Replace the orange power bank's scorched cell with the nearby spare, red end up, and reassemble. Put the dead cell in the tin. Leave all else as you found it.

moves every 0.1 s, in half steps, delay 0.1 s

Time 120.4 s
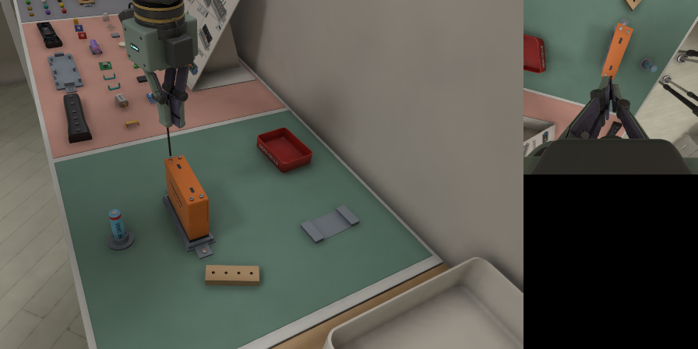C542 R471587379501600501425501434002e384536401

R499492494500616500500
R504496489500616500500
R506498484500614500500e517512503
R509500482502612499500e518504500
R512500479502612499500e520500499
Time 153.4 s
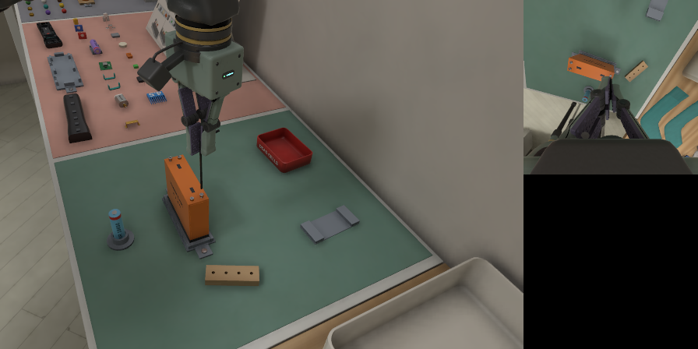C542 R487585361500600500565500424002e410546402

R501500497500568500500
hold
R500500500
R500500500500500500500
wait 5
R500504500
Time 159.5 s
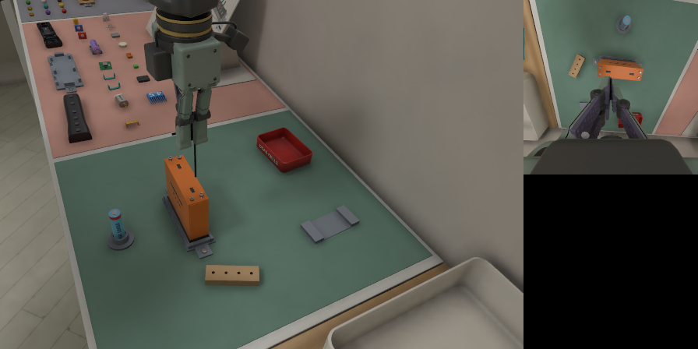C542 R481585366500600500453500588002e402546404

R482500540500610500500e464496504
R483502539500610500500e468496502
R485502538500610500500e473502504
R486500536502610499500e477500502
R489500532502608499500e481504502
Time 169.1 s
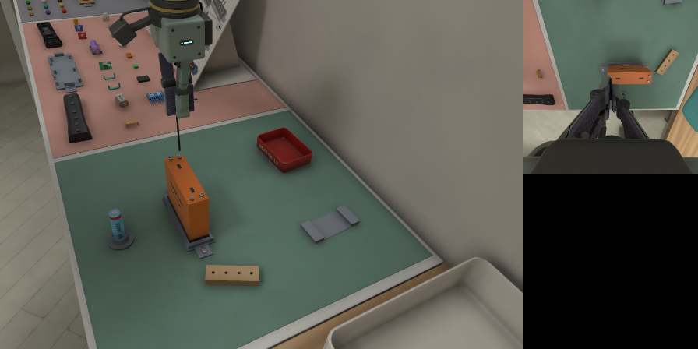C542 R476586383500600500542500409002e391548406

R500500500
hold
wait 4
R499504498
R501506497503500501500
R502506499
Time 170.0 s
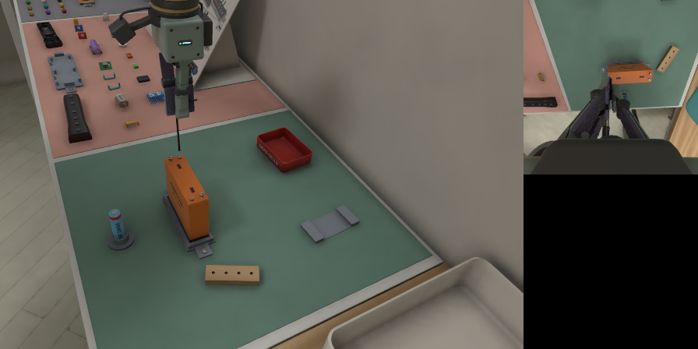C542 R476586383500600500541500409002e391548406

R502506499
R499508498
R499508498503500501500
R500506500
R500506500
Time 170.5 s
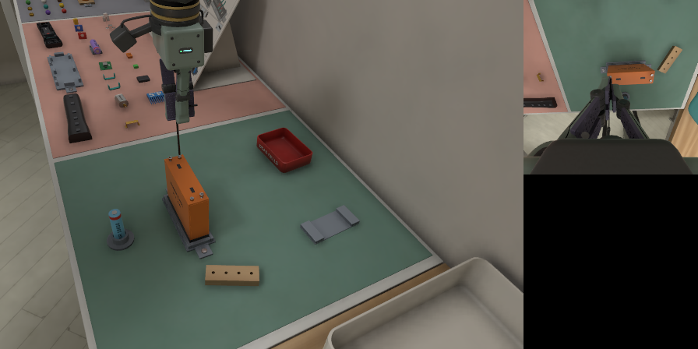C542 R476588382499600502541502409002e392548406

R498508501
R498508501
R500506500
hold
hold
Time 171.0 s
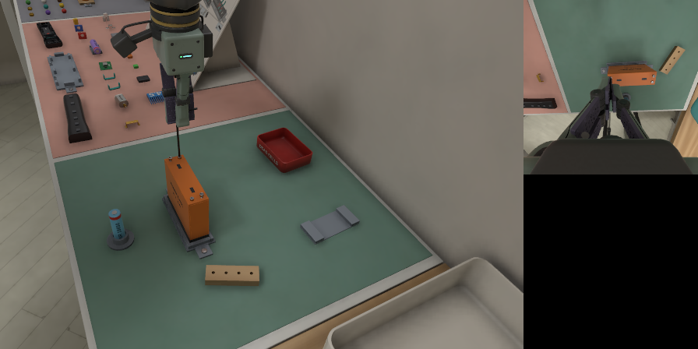C542 R476590382499600502541502409002e392549406

R500502500500488500500
R500502500500472500500
R499502503500436500500
R498502505500402500500
R496502506500384500500e485460487
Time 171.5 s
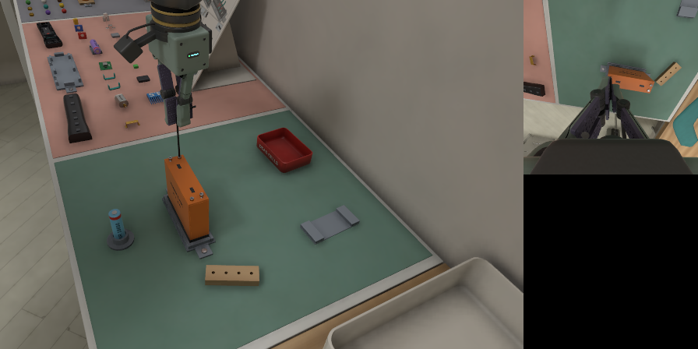C542 R475590383499600502569502427002e391547405

R496502506500384500500
R495502504500384500500
R495502503500384500500e489488496
R494502501500382500500e488496499
R494502501500386500500e490504503
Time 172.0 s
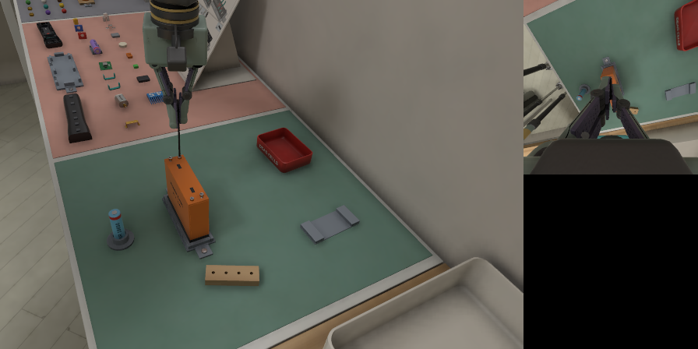C542 R474590384497600500596503526002e388539403

R495502498500382500500e489500501
R494502496500384500500e490504503
R496502495500384500500e490506503
R497502495500384500500e492506502
R497502495500382500500e497510504
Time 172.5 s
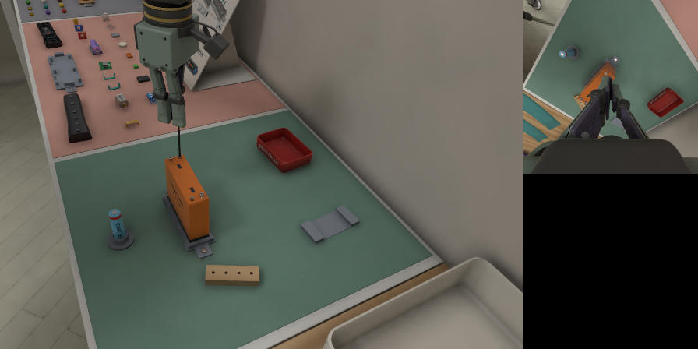C542 R473590383499600497522503597002e385539403

R499502494500384500500e494502501
R501502493500382500500e499506503
R501502493500382500500e498502501
R504502494500384500500e501504502
R505502496500384500500e504506503
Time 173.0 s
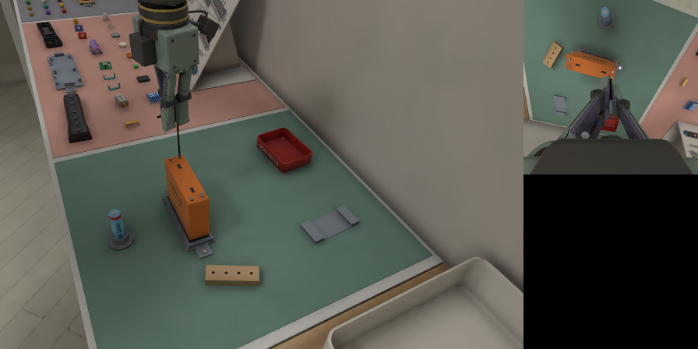C542 R472590381502600498424503565002e384540403

R505502497500384500500e506498499
R505502497500384500500e506498499
R506502499500384500500e507494497
R507502501500384500500e510496497
R507502501500384500500e510494497
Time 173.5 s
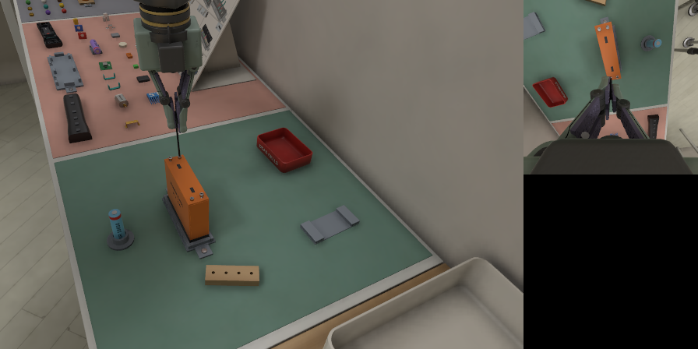C542 R474590380503600500407502464002e385539403

R506502504500390500500
R504502503500430500500
R501502502500474500500
hold
hold
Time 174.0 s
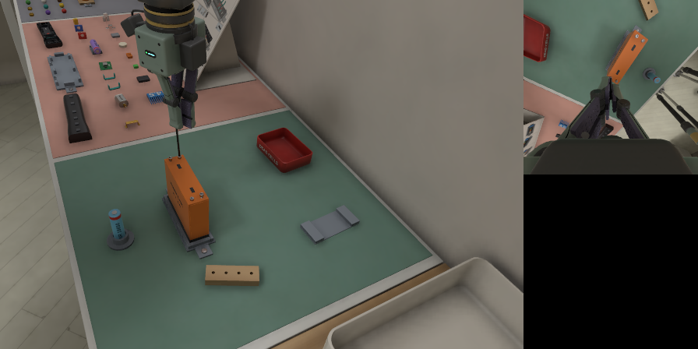C542 R475590381502600501447502415002e386536401

R500496500501516502500
R500488500501534502500
R499486498499568503500e510526511
R499486498499600503500e514540515
R497490499499614503500e514542515
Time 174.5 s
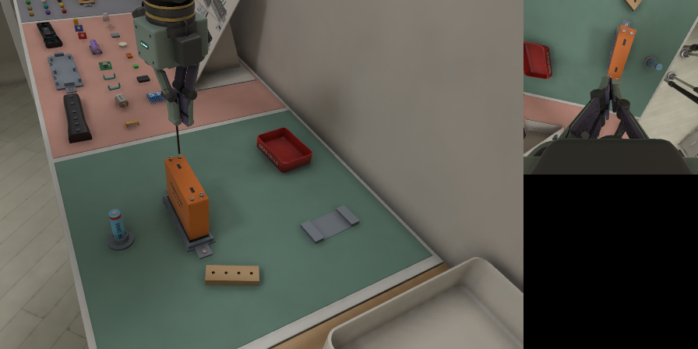C542 R475587381501600501420501440002e387538402

R496490500501618502500e513538514
R494494501501618502500e504524509
R494498501501618502500e497508504
R495500503500616500500e494502501
R495500503500614500500e492504502
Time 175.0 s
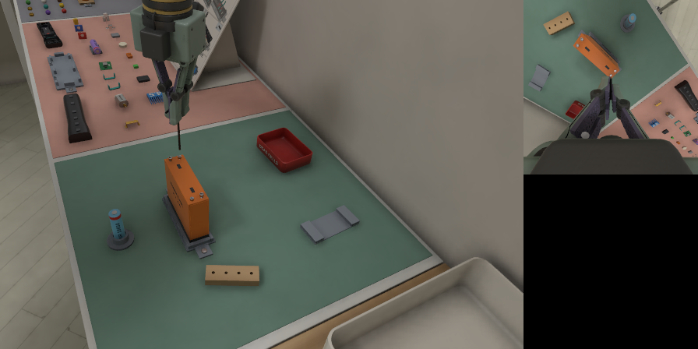C542 R473586381500600500409500542002e389546405

R495500504500616500500e492504502
R496500506500616500500e494500501
R498500505500616500500e496498500
R501500506500618500500e497498499
R501500506500616500500e496492497
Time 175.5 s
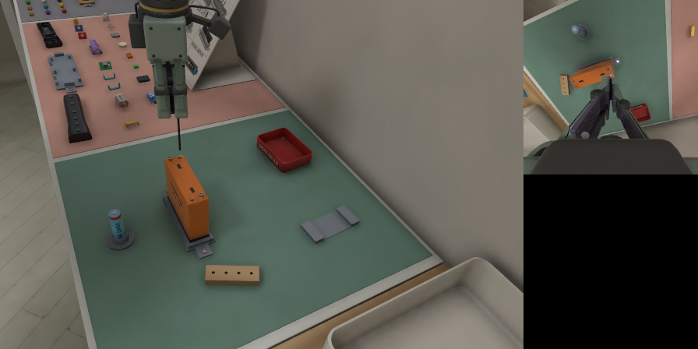C542 R473586382500600500494500600002e388546405

R501500506500618500500e500500500
R503500505500616500500e500498500
R504502505500616500500e504502500
R506500504500616500500e505506502
R507500501500618500500e507504501
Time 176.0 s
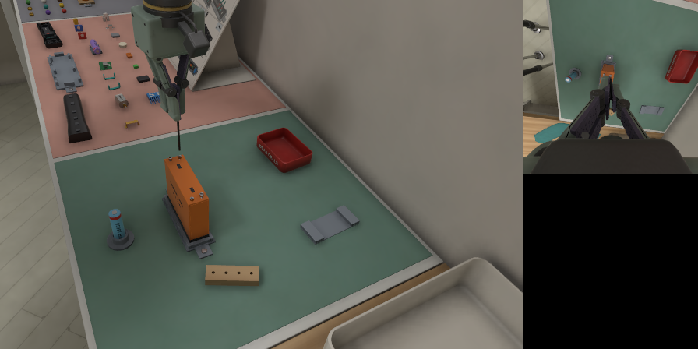C542 R473586384500600500586500552002e388546405

R507500501500616500500e506498499
R506500499500618500500e504496498
R505500497500616500500e504496498
R505500497502618499500e504500500
R505500496500618500500e508508503
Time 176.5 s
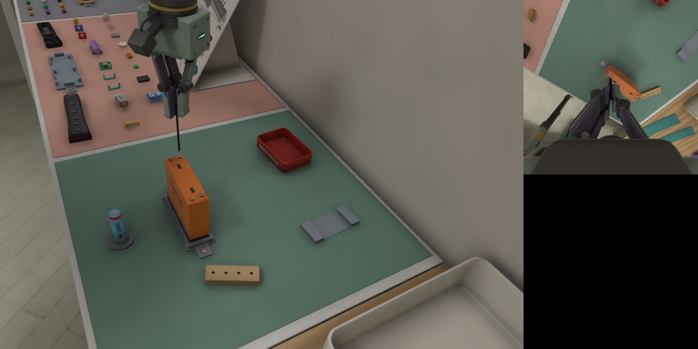C542 R475586383500600500586500449002e390546405

R503500496500608500500e504496498
R501500497500568500500
hold
R502500499500504500500
hold
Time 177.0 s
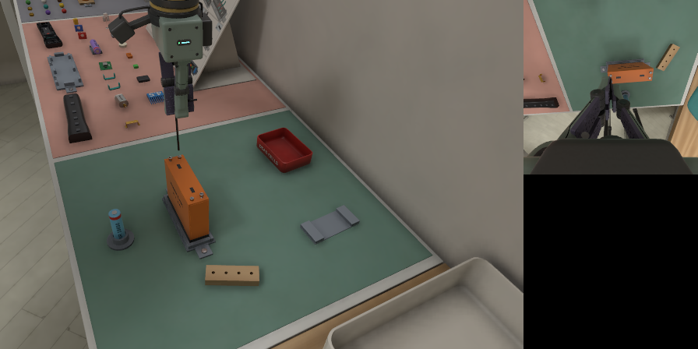C542 R475586383500600500539500408002e391546405

R500500500
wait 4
R500504500
R498510501499500498500
R498514501
R498514501
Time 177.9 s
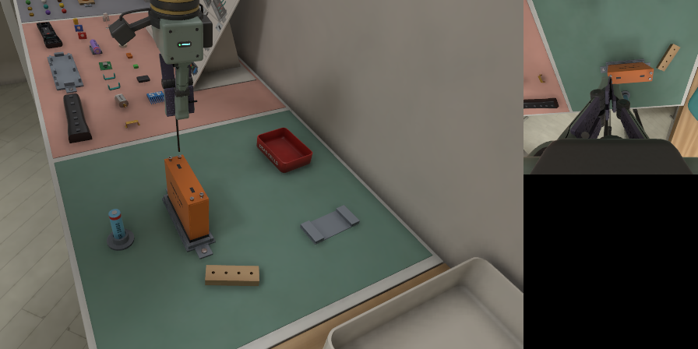C542 R475587383500600500538500408002e390547405

R500512500
R500512500e497498499
hold
hold
hold
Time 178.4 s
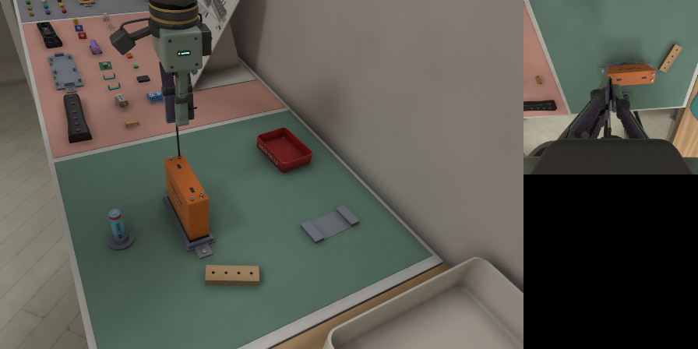C542 R475590383501600500539499408002e389547405

R500502500500488500500
R498502501500472500500
R499502503500436500500
R497502504500402500500
R495502504500388500500
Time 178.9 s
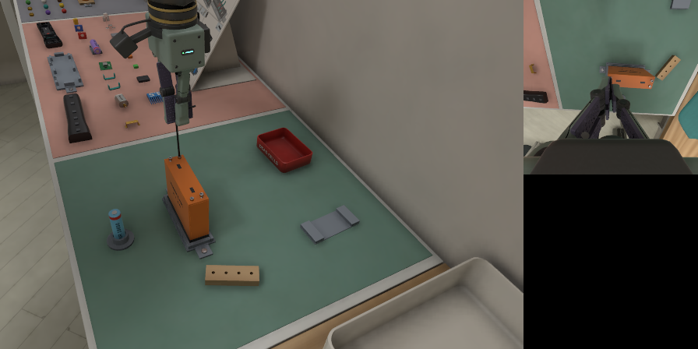C542 R475590383501600500560499420002e388545405

R495502503500384500500e487474491
R495502503500382500500e491486495
R494502501500382500500e495496498
R495502498500382500500e495496498
R495502498500384500500e499506503
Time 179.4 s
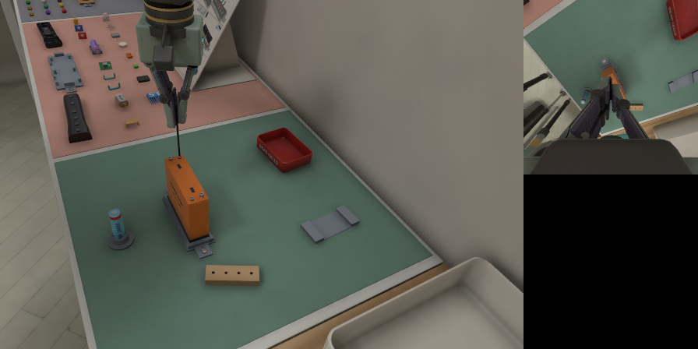C542 R474589384501600500599499514002e386539403

R496502495500382500500e497498499
R497502495500384500500e498502501
R497502495500382500500e500500500
R499502494500382500500e502506504
R499502494500382500500e502496499
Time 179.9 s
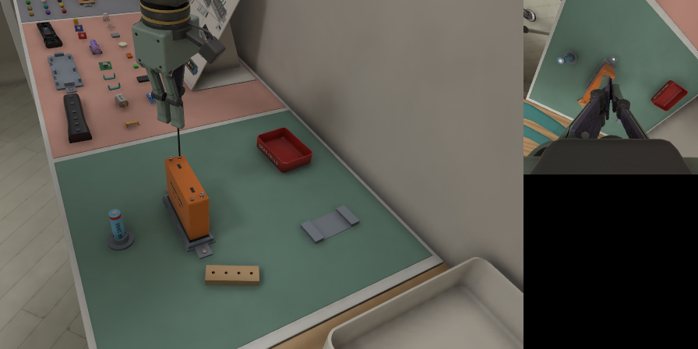C542 R472589383500600501534499594002e385539403

R502502495500384500500e503502501
R504502494500382500500e505506502
R505502496500384500500e504502500
R505502497500382500500e504498500
R505502497500384500500e504498500
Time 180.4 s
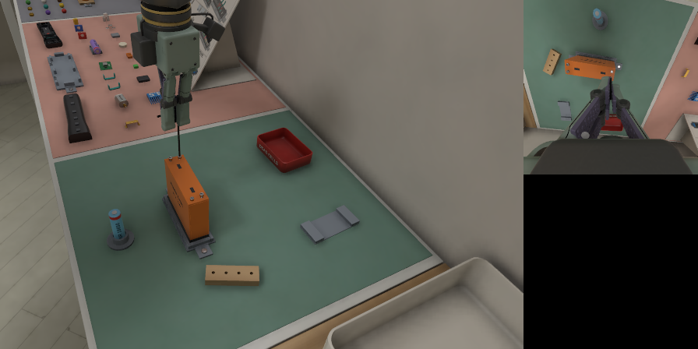C542 R473589381499600500432499573002e386539403

R506502499500384500500e502498499
R506502499500382500500e504498498
R507502501500384500500e508508503
R506502504500382500500e504500500
R504502505500382500500
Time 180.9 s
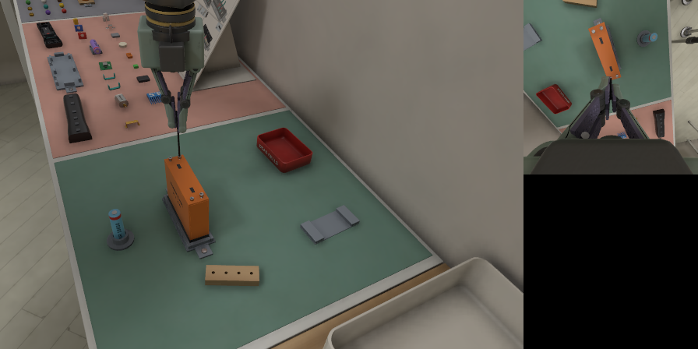C542 R474589381500600499403500475002e388539403

R504502505500392500500
R502502504500432500500
Re501496497
R500502500501496502500
hold
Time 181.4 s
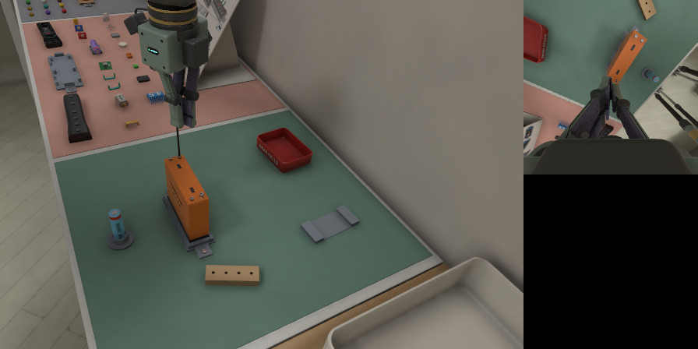C542 R475589381501600499446499416002e386534400

hold
R500494500500516500500
R498488501500534500500
R496486497502568499500
R497488495502598499500
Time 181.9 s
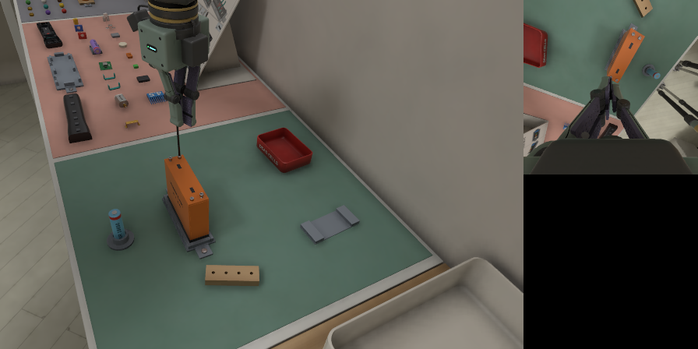C542 R475588382500600499437499422002e387534401

R496490495503614501500e510540517
R495490498501614502500e510544517
R494494501500618500500
R494498501500616500500e503534512
R494500501500618500500e497510504
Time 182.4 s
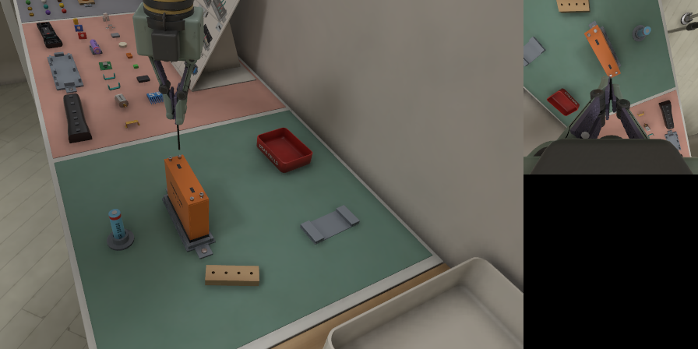C542 R474585381500600500401500510002e389544405

R495500503500616500500e492492497
R496500506502618499500e493496499
R498500505500618500500e494500501
R498500505500616500500e498502501
R499500507500616500500e496500500
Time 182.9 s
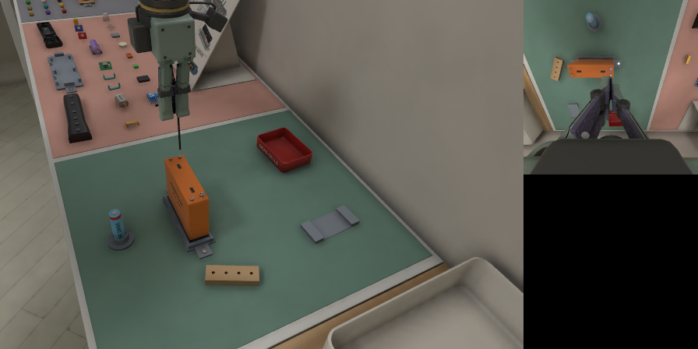C542 R473585382500600500463500593002e388546405

R501500506500618500500e498502501
R503500505500616500500e500500500
R503500505500616500500e503504501
R504500505500618500500e502498499
R506500504500618500500e504500500
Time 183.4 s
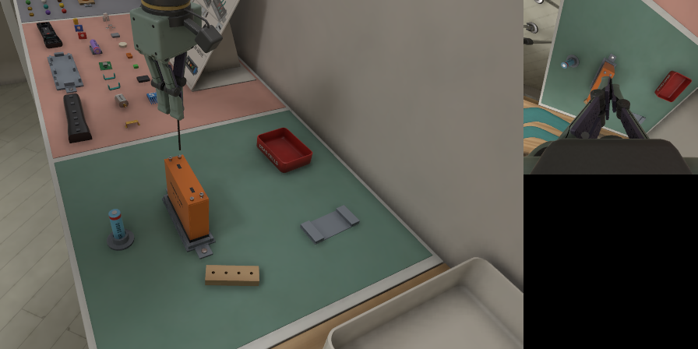C542 R473585383500600500564500577002e388546405

R505500502502616499500e504498500
R505500502502618499500e506498499
R506500499500618500500e507504501
R508500498500618500500e509502500
R505500497500614500500e504500500
